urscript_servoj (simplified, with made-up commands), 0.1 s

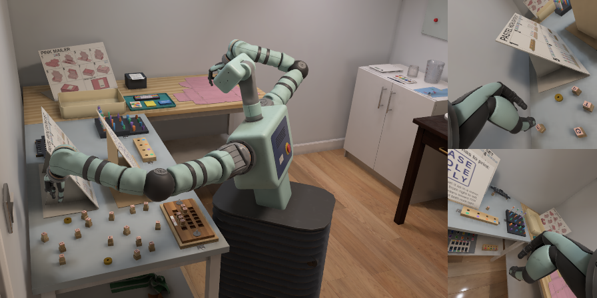R joints 91 132 -49 124 136 -82 48, 398 -398 304, 0 0 -100, 100 0 0, 10, tips 13 23 104, 13 55 105, 5 36 62. L joints 64 93 -41 73 -91 73 139, 587 511 159, -2 -2 -100, -96 30 1, 10, tips 13 -23 105, 13 -56 106, 6 -36 62. Torso joints 139. Base. Camera -300 1506 970, 28 -85 -44, -94 -34 5
right: servoj([1.5822, 2.3087, -0.8601, 2.1574, 2.3684, -1.4258, 0.8354])
right: rq_move(222)
right: set_thumb([0.013, 0.023, 0.104])
right: set_index([0.013, 0.055, 0.105])
right: set_middle([0.005, 0.036, 0.062])
left: servoj([1.1168, 1.6292, -0.7214, 1.2726, -1.5946, 1.2745, 2.4205])
left: rq_move(223)
left: set_thumb([0.013, -0.023, 0.105])
left: set_index([0.013, -0.056, 0.106])
left: set_middle([0.006, -0.036, 0.062])
set_torso([0.139])
set_base([0.000, 0.000, 0.0000])

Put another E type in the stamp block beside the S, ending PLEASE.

right: servoj([1.5826, 2.3094, -0.8560, 2.1545, 2.3726, -1.4304, 0.8359])
right: rq_move(221)
right: set_index([0.012, 0.055, 0.105])
left: servoj([1.1340, 1.6286, -0.7609, 1.2553, -1.5768, 1.2414, 2.4092])
left: rq_move(222)
left: set_index([0.013, -0.055, 0.106])
set_base([0.000, 0.000, -0.0006])
